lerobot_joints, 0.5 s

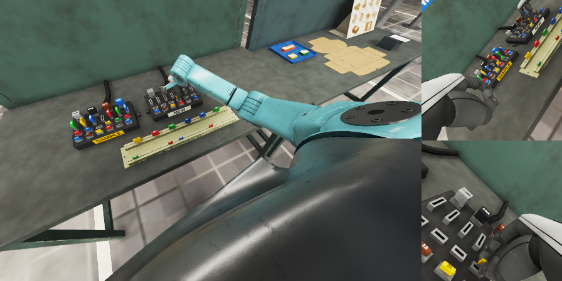R joints 53 24 -37 75 19 -70 37, 652 -251 69, 7 -1 -100, 98 -16 7, 1, tips 15 38 124, 24 53 125, 6 54 125. L joints 78 93 -61 139 85 -63 25, 365 302 238, 0 0 -100, -91 42 0, 0, tips 33 -78 95, 29 -110 121, 6 -40 64. Torso joints 345. Base. Camera 111 -42 528, 43 -33 -84, -61 -80 0
{"right_j1.pos": 52.5, "right_j2.pos": 24.4, "right_j3.pos": -37.0, "right_j4.pos": 75.3, "right_j5.pos": 19.4, "right_j6.pos": -70.1, "right_j7.pos": 36.7, "right_grip.pos": 1, "right_thumb_x.pos": 15.1, "right_thumb_y.pos": 38.1, "right_thumb_z.pos": 123.9, "right_index_x.pos": 24.2, "right_index_y.pos": 53.3, "right_index_z.pos": 125.5, "right_middle_x.pos": 5.8, "right_middle_y.pos": 53.9, "right_middle_z.pos": 125.1, "left_j1.pos": 78.0, "left_j2.pos": 93.0, "left_j3.pos": -60.9, "left_j4.pos": 139.3, "left_j5.pos": 84.6, "left_j6.pos": -62.7, "left_j7.pos": 25.0, "left_grip.pos": 0, "left_thumb_x.pos": 32.6, "left_thumb_y.pos": -78.2, "left_thumb_z.pos": 94.7, "left_index_x.pos": 28.7, "left_index_y.pos": -109.6, "left_index_z.pos": 121.3, "left_middle_x.pos": 5.6, "left_middle_y.pos": -39.9, "left_middle_z.pos": 63.7, "t1.pos": 345.4, "forward.pos": 0.0, "left.pos": 0.0, "turn_left.pos": 0.0}

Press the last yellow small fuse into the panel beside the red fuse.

{"right_j1.pos": 52.4, "right_j2.pos": 23.8, "right_j3.pos": -37.7, "right_j4.pos": 74.5, "right_j5.pos": 17.5, "right_j6.pos": -70.3, "right_j7.pos": 37.8, "right_grip.pos": 0, "right_thumb_x.pos": 17.0, "right_thumb_y.pos": 50.5, "right_thumb_z.pos": 119.4, "right_index_x.pos": 22.0, "right_index_y.pos": 46.7, "right_index_z.pos": 122.4, "right_middle_x.pos": 6.2, "right_middle_y.pos": 48.7, "right_middle_z.pos": 122.6, "left_j1.pos": 78.0, "left_j2.pos": 93.0, "left_j3.pos": -60.9, "left_j4.pos": 139.3, "left_j5.pos": 84.6, "left_j6.pos": -62.8, "left_j7.pos": 25.0, "left_grip.pos": 0, "left_thumb_x.pos": 32.5, "left_thumb_y.pos": -78.4, "left_thumb_z.pos": 94.7, "left_index_x.pos": 28.6, "left_index_y.pos": -108.7, "left_index_z.pos": 121.3, "left_middle_x.pos": 5.5, "left_middle_y.pos": -40.3, "left_middle_z.pos": 64.0, "t1.pos": 345.4, "forward.pos": 0.0, "left.pos": 0.0, "turn_left.pos": 0.0}
